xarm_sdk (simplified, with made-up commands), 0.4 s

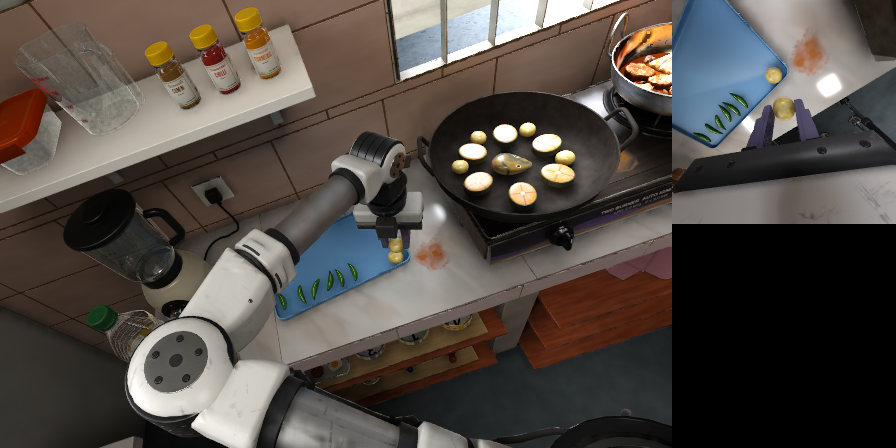R 684 29 772, 0 -1 -100, -43 -90 0, 29. Base. Camera 288 102 1382, 62 3 -78, -25 -94 -24
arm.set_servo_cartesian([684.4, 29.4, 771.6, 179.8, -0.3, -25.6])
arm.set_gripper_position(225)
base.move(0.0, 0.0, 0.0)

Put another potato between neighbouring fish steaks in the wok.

arm.set_servo_cartesian([663.0, -34.9, 839.2, 179.8, 0.1, -34.9])
arm.set_gripper_position(185)
